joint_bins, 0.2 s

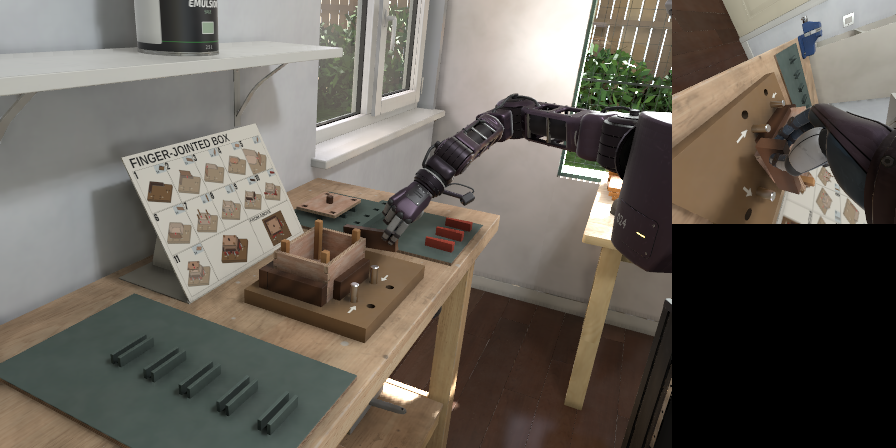R joints 87 74 -101 126 52 -40 -2, 475 -219 118, 43 -25 -87, 49 87 0, 11, tips 13 27 104, 20 51 105, 6 51 105, -9 35 47, -18 35 43. Torso joints 713. Base. Camera 614 817 549, -2 -93 -37, -100 0 5

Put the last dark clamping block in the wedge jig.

124 126 127 121 127 135 125 0 128 128 128 128 128 128 128 128 128 128 128 128 128 128 128 128 128 128 128
